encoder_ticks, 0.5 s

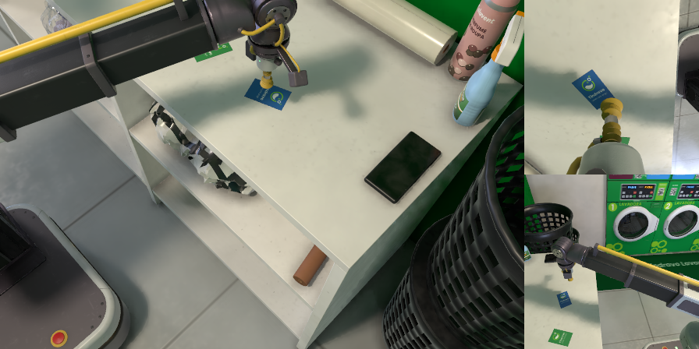R joints -64 99 147 147 0 -99 64, 387 685 1012, 0 0 -100, 0 -100 0, 40. Torso joints 583. Camera 787 255 1727, -33 35 -88, 71 71 2
1322,3176,147,147,2046,919,2774,40,583

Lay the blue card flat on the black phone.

1284,3121,159,159,2048,975,2812,40,583
